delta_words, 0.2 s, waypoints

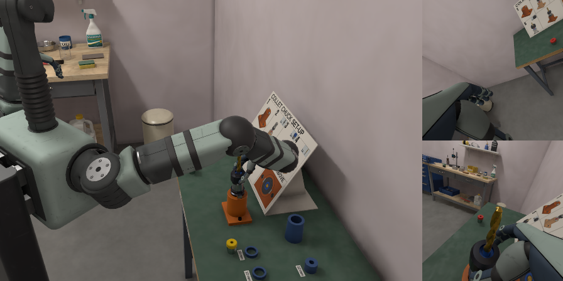R 94 733 1016, -56 82 -6, -12 0 99, 57, tips 13 4 105, 20 74 105, 5 74 106, -9 34 55. L -566 523 1284, 0 100 0, -63 0 -77, 81, tips 13 10 103, 18 -89 104, 3 -89 105, -11 -90 102. Base. Camera 895, 0 51 86, 100 -1 0

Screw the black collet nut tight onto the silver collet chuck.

R ccw 15 open 1t500500500i500500500m500500500r500500500 L near 1 tipaway 0 B500500500
